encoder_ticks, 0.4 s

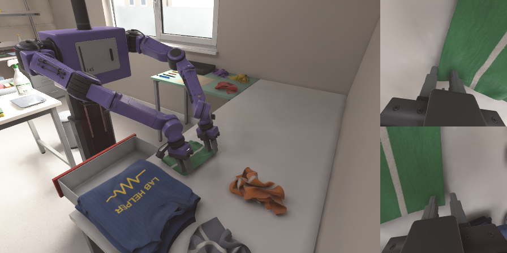R joints 79 -2 57 40 -69 -53 -29, 654 -18 808, 30 8 -95, 95 1 30, 27. L joints 80 13 61 49 -76 -63 -28, 661 171 807, 24 11 -96, -97 -1 -24, 27. Torso joints 817. Base. Camera 1076 -549 1416, -52 69 -50, 79 61 0
2947,2020,2694,2509,1264,1450,1716,27,2956,2201,2747,2600,1185,1334,1724,27,817,0,0,2048

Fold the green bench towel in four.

2973,2020,2688,2524,1271,1433,1734,33,2965,2231,2760,2616,1182,1390,1687,29,817,0,0,2048
